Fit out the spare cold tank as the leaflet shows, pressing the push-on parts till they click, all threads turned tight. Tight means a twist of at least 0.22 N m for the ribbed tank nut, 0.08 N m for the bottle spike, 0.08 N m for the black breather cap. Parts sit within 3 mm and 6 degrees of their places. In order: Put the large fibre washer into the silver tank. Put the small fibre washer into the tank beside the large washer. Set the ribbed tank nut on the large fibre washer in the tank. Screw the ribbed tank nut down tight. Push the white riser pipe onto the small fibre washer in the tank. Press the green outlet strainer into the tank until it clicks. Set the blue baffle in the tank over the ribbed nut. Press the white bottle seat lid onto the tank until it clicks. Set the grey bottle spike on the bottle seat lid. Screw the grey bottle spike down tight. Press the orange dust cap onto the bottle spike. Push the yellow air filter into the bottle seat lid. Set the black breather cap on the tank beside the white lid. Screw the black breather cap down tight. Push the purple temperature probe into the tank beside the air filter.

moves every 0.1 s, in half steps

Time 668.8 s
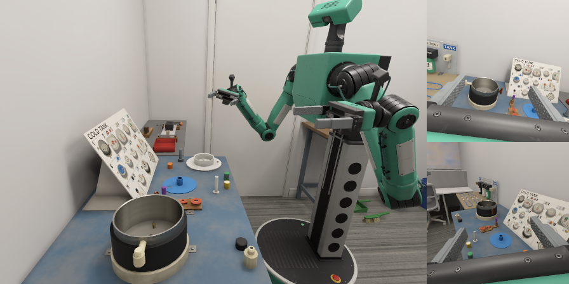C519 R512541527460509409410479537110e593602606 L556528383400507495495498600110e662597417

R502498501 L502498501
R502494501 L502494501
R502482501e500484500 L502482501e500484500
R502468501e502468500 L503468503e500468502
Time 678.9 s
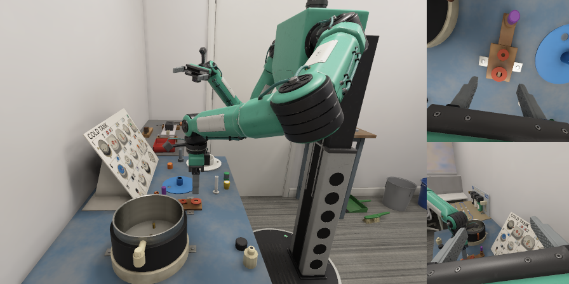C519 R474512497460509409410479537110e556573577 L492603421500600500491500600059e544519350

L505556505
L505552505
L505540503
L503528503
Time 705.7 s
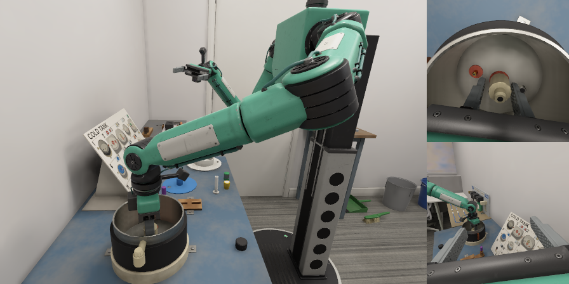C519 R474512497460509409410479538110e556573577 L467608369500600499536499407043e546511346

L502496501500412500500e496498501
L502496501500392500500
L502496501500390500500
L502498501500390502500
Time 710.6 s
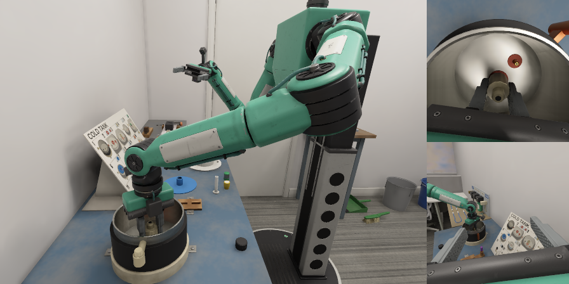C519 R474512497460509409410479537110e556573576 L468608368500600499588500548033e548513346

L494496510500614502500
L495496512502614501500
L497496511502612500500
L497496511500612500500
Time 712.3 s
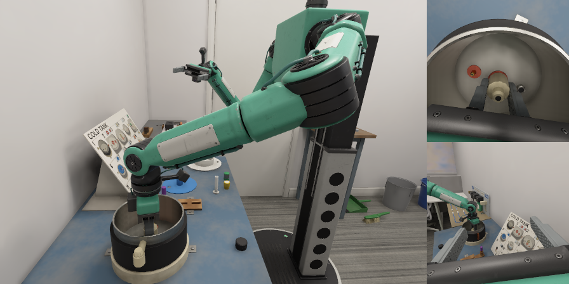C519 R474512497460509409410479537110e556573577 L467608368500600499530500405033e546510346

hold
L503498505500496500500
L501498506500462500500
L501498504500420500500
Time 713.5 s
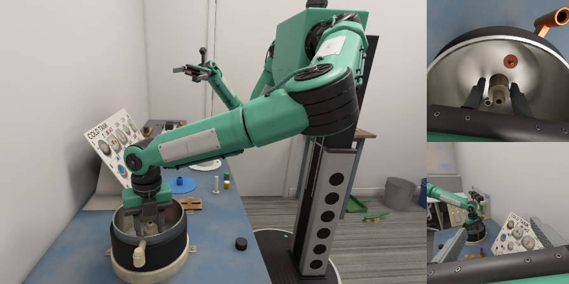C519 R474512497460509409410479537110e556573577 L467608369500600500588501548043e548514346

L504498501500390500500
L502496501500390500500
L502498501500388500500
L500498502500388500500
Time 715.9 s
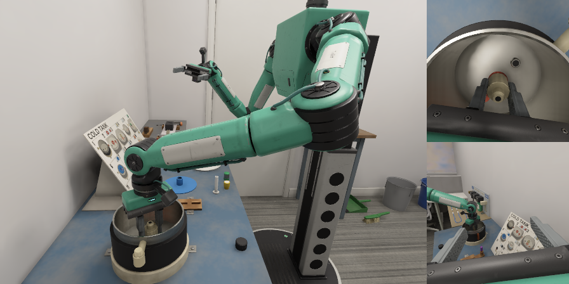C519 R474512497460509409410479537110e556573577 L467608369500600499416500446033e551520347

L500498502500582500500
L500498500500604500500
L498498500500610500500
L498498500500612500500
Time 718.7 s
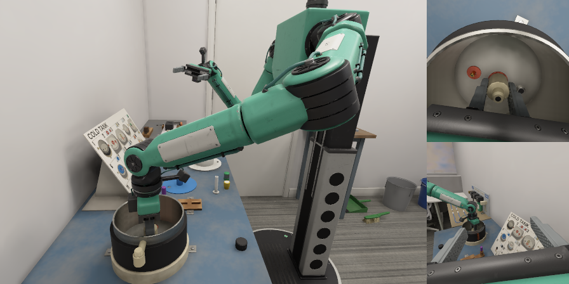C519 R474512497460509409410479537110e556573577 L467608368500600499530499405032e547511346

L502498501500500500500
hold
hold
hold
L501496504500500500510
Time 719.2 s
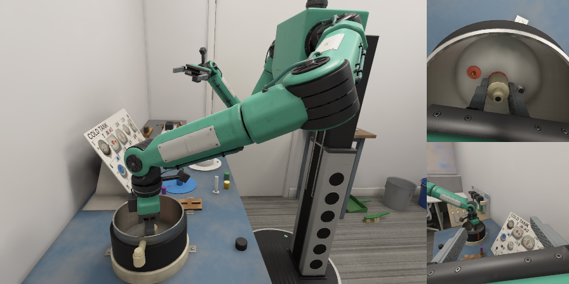C519 R474512497460509409410479538110e556573577 L467608368500600499530499405032e547511346

hold
L500496506
hold
hold
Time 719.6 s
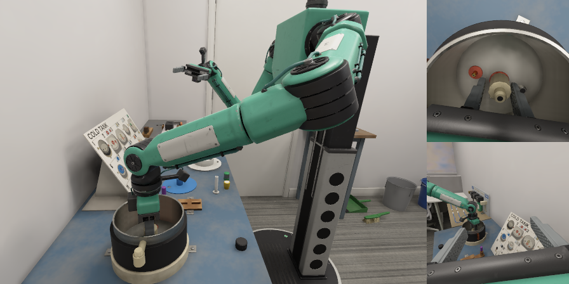C519 R474512497460509409410479537110e556573577 L467608369500600499530500405042e547511346

L502498501500474500500
L502498501500430500500
L502498501500402500500
L502496501500396500500
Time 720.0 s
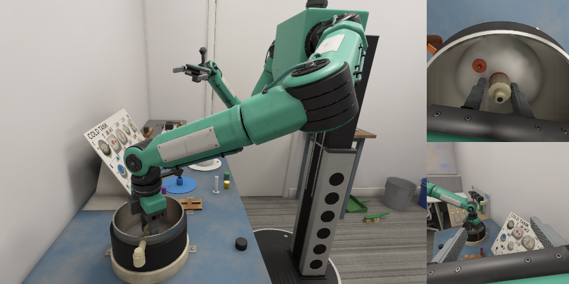C519 R474512497460509409410479537110e556573577 L467608369500600499568500427042e547512346

L502496501500396500500
L502498501500396500500
L500498502500396502500
L501498504500394502500
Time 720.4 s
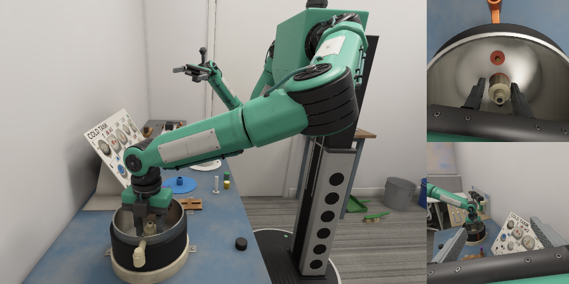C519 R474512497460509409410479537110e556573577 L467608369500600500600500497042e548514346

L503496503500394500500
L502496501500396500500
L500496502500396500500e497502503
L502498501500394500500
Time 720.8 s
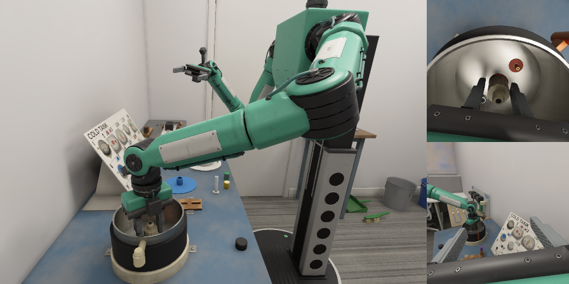C519 R474512497460509409410479537110e556573577 L467608369500600500579500561042e548515346

L502498501500394500500
L502498501500396500500
L502498501500396500500
L503498503500394500500
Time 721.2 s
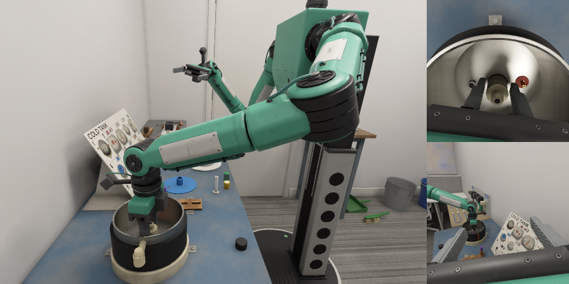C519 R474512497460509409410479537110e556573577 L467608369500600500502500600042e549516346

L501496504500394500500
L502498501500396500500
L502498501500396500500
L502498501500396500500
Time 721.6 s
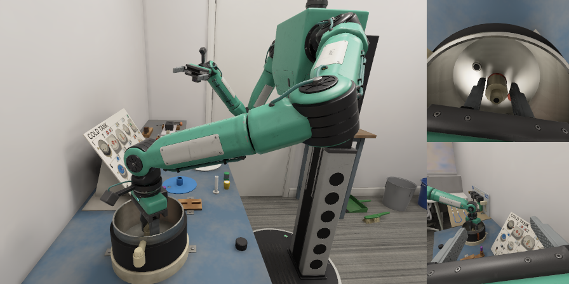C519 R474512497460509409410479537110e556573577 L467608369500600500430500571042e550518347

L500496502500396500500
L502496501500394500500
L502498501500422500500e495502503
L502498501500466498500
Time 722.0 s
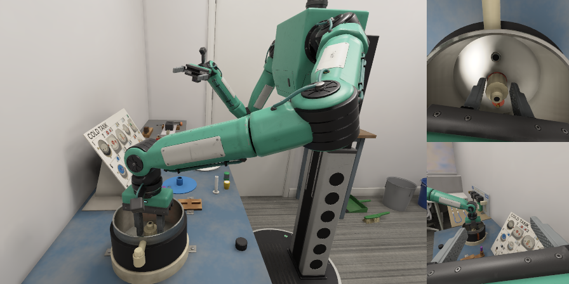C519 R474512497460509409410479537110e556573577 L467608369500600500400500508042e551520347

hold
L503498503500500500500
L502498501499500502487
hold
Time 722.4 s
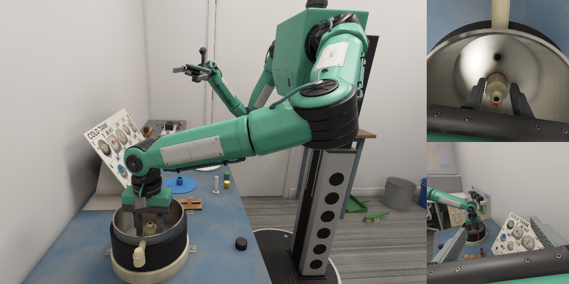C519 R474512497460509409410479537110e556573577 L467608369500600500400500504041e551519347

L502496501500500500500
L499496502500500500494
hold
L499496502500528500500
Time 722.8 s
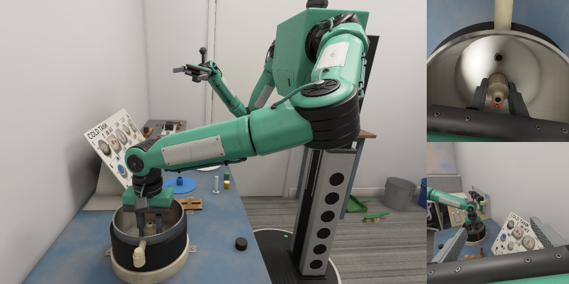C519 R474512497460509409410479537110e556573577 L467608369500600500400500504033e551519347

L499496502500568500500
L499496502500594500500
L497496503500602500500
L497496503500604500500
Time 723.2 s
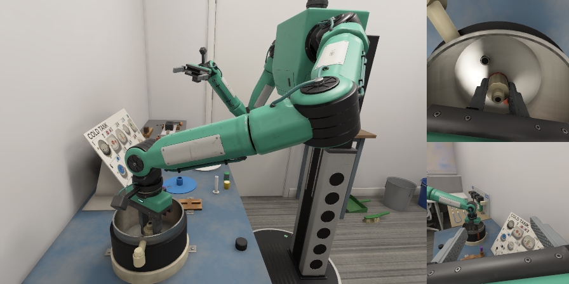C519 R474512497460509409410479537110e556573577 L467608369500600500415500553033e550518347

L497496503500604500500
L497496503500602500500
L497496503500604500500
L497496503500604500500
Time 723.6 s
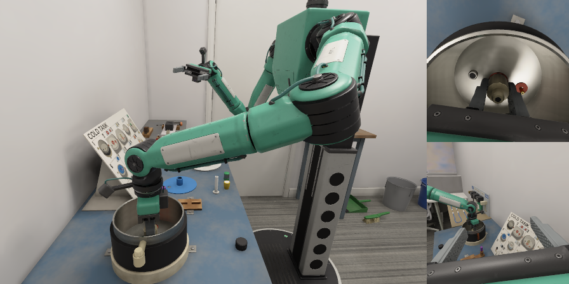C519 R474512497460509409410479537110e556573577 L467609368500600500485500599033e550517346

L495496503500604500500
L495496505500604502500
L495496505500604502500
L495496505500602502500e488488501
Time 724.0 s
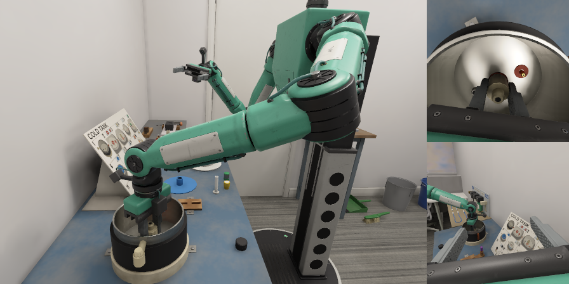C519 R474512497460509409410479537110e556573577 L467609368500600499558500581033e549516346

L495496505500602502500
L495496505500604502500
L495496505500604502500
L495496505500604502500
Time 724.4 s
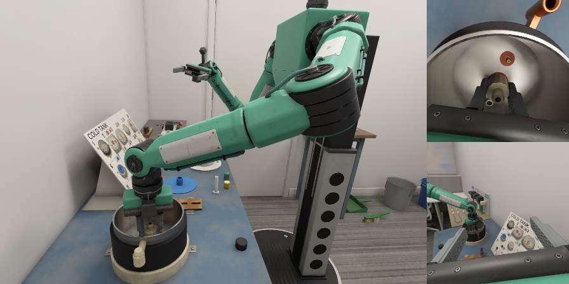C519 R474512497460509409410479537110e555573577 L467609368500600499598500518033e548514346

L497496505500604502500
L498496507500598500500
L498496507500590500500
L498496507500584500500
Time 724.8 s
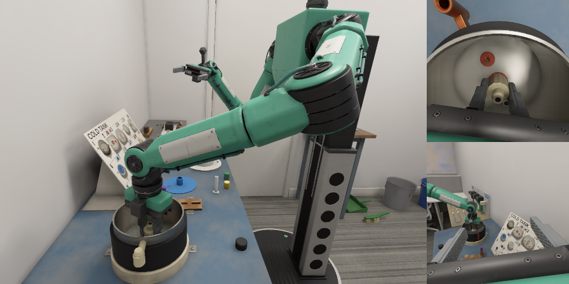C519 R474512497460509409410479537110e555573577 L467609368500600499590500456033e547513346

L498496507500582500500
L498496507500582500500
L497496505500584500500
L497496505500564500500
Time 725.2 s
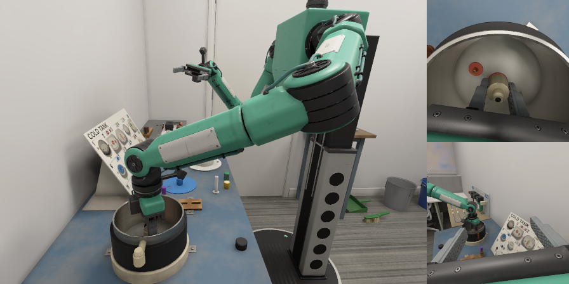C519 R474512497460509409410479537110e555573577 L467609368500600499543499410033e547512346

L498496507500530500500
L500496506
hold
L500496506500506502511
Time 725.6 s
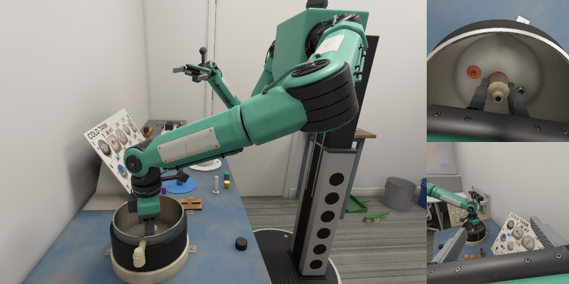C519 R474512497460509409410479537110e555573577 L467609368500600499532499405032e547512346

hold
L501496504500504500500
hold
hold
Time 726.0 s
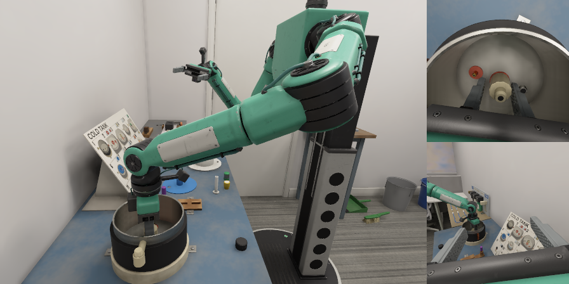C519 R474512497460509409410479538110e555573577 L466609369500600500530500405043e547512346

hold
L502492501
L502474501
L502450501
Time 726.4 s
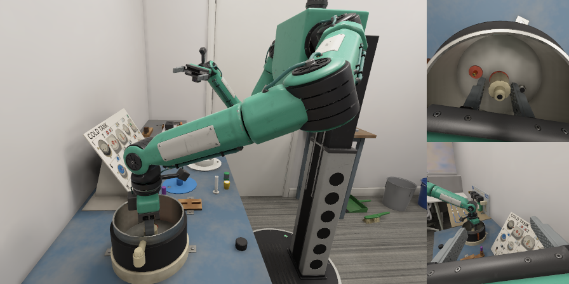C519 R474512497460509409410479537110e555573577 L467607369500600500530500405043e547511345

L505430505499498502500
L511422512499494504500
L519428526497478513500
L529442542497460521500
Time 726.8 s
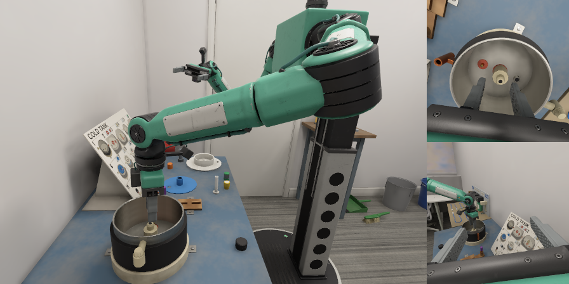C519 R474512497460509409410479537110e555573577 L468593370497600499534500406043e553505340

L536456551499450527500e542478477
L538468552499448529500
L539476554501446529500
L541480558506444525487
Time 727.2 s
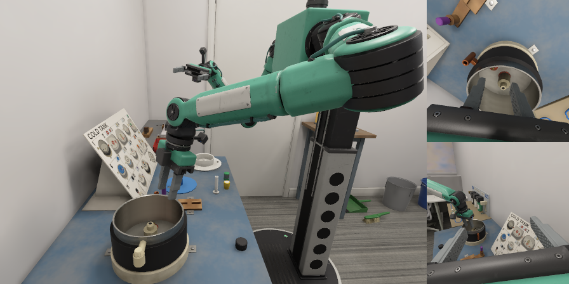C519 R474512497460509409410479537110e556573577 L476584383476597492568511428043e561501336

L544482561513442519500
L550486566518440512500
L552490567520440507500
L550492568524442506500
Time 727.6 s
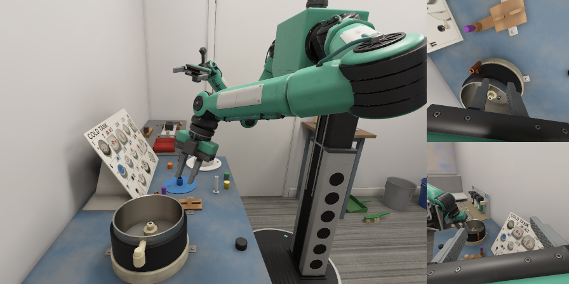C519 R474512497460509409410479537110e556573577 L486581396469595490590526466030e564504336

L550498568526442504500
L551500570525442502500
L553502569525442500500e486526512
L551504570525442500500e485528514
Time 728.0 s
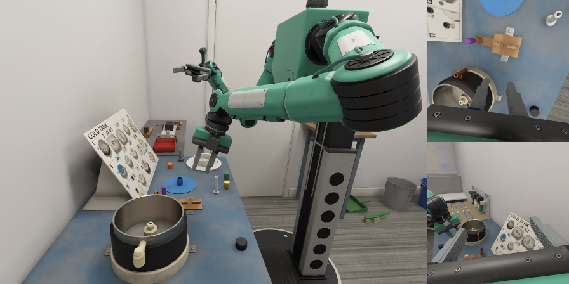C519 R474512497460509409410479537110e556573577 L497581411471595495595530513030e563509338

L549508570528444497500
L546510569533444492500
L546516569535446491500
L543522570535448491500
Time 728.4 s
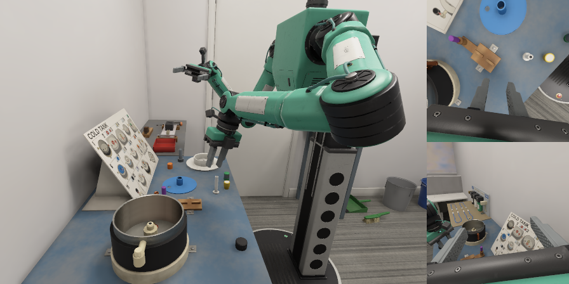C519 R474512497460509409410479537110e556573577 L507584426475597506581517556030e562517341

L539536573531456490500
L535546572525466492500
L520548553514480497500
L507542529
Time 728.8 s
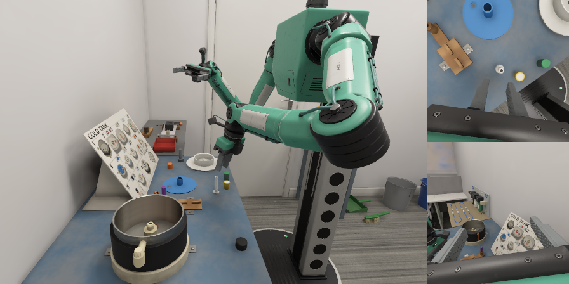C519 R474512497460509409410479537110e556573577 L514593440477596517564501577030e562528346

L501524512502500500500
hold
hold
L502498501
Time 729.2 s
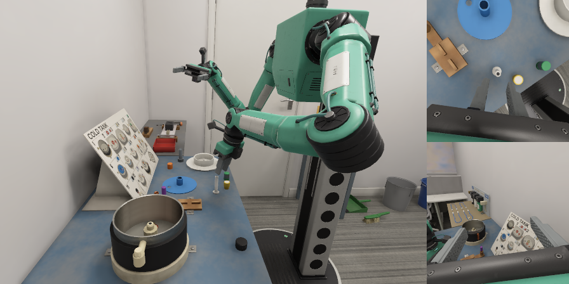C519 R474512497460509409410479537110e556573577 L514596441478596518564500577030e562530347

L502500501
L499510502
L495522505e491508506
L492536508e489514513
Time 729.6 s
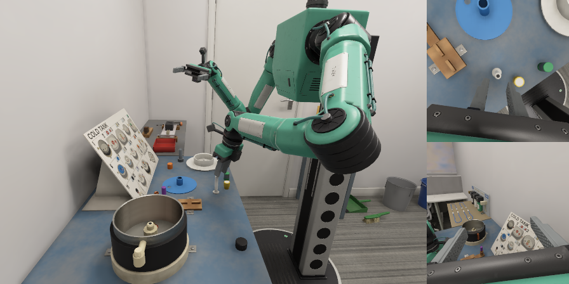C519 R474512497460509409410479537110e556573577 L513600442478596518564500577030e561531348

L488546509
L490548511
L492544510
L494532508
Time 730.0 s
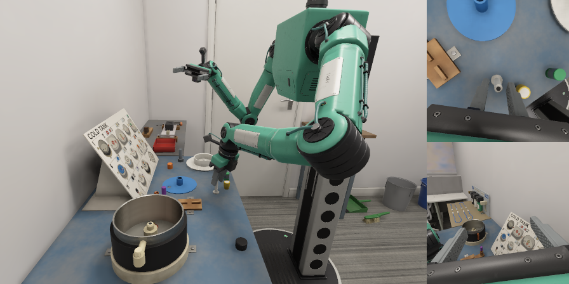C519 R474512497460509409410479537110e556573577 L510610444478596518564500577030e560536352

L497520505
L500510502
hold
hold
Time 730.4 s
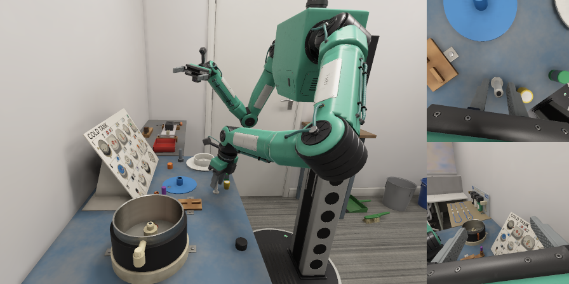C519 R474512497460509409410479537110e556573577 L510612444478596518564500577030e560537353

L500498502500500500470
hold
hold
hold
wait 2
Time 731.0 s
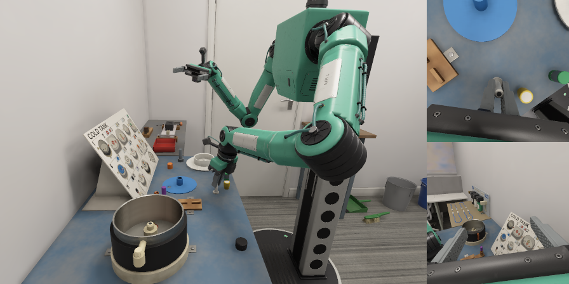C519 R474512497460509409410479537110e556573577 L510612444478596518564500577011e560537353

L502478500
L499454496499498502500
L489432480495494503500
L476416463491488504500
